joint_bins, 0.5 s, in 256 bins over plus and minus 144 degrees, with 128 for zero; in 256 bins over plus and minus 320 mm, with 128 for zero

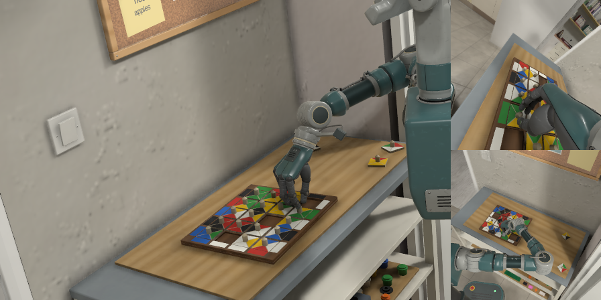R joints 52 88 -65 125 95 -45 -23, 404 -237 886, 0 0 -100, 59 81 0, 12, tips 16 31 125, 24 58 126, 7 58 126, -10 42 58, -22 41 53. Torso joints 651. Base. Camera 43 1323 1691, 30 -88 -37, -95 -26 -16

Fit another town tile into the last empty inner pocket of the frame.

129 146 122 134 126 138 140 77 128 126 128 128 131 128 128 132 128 128 127 131 128 127 130 128 128 128 128
